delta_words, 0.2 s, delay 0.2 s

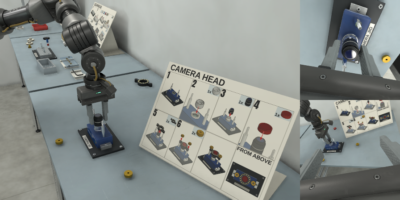R -317 241 428, 70 30 65, 67 6 -74, 110. L -174 506 857, 0 100 0, -86 0 -50, 38. Camera 1414, 0 45 89, 100 0 0

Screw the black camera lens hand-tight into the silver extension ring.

R right 0 tipaway 0 L right 0 ccw 55
